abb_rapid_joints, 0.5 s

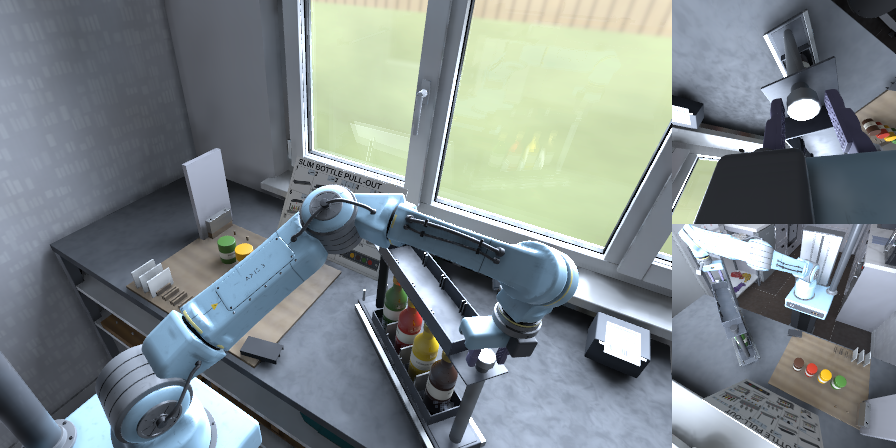R joints 16 62 -83 77 24 112 13, 422 -452 312, 0 4 -100, -63 78 3, 41. Torso joints 588. Base. Camera -81 -438 886, 69 43 -58, 54 -84 1
MoveAbsJ [15.7,62.1,-83.2,77.5,24.4,112.4,12.7], vmax, fine, tool0;
g_MoveTo 40.9;
Set_torso [587.8];
Set_base [0.0,0.0,0.0];

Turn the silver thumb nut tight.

MoveAbsJ [14.8,51.3,-67.0,80.4,16.6,95.4,-34.9], vmax, fine, tool0;
Set_base [0.0,0.1,0.0];
